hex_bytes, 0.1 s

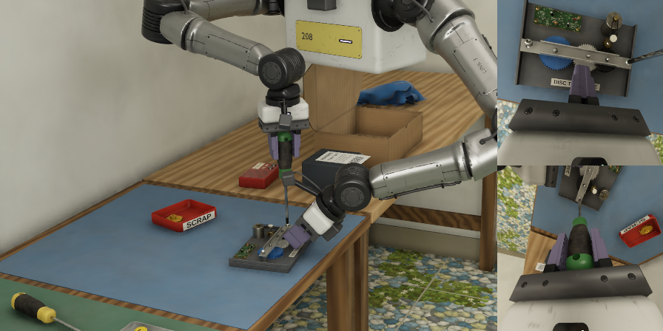R 48 510 1627, -1 100 4, -98 0 -19, 33. L 58 673 1548, -67 70 25, 36 0 93, 0. Base. Camera 707, -2 31 95, 100 5 0

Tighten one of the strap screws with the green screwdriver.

8018017F581F7FDA9AFFF800800800800800800FED800800800
